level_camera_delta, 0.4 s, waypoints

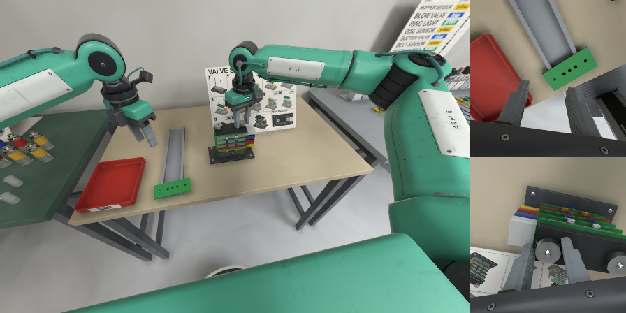R 26 342 490, 0 100 0, -84 0 -55, 33. L -258 304 348, 0 100 0, 89 0 -46, 44. Base. Camera 498, 0 73 68, 100 0 0

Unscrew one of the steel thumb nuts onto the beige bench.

R501502500500514500506 L500500501 B500500500
